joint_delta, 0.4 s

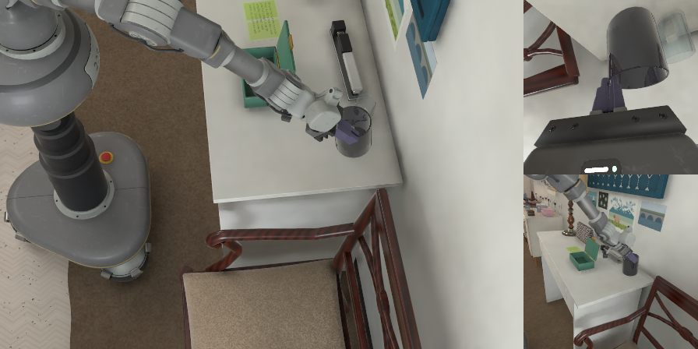R joints 35 75 24 68 29 -11 -54, 762 -273 122, 72 -20 -66, 27 96 -1, 4. Torso joints 265. Camera 446 -1078 1487, 6 47 -88, 99 -11 1

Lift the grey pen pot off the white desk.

R400482326467613595521496
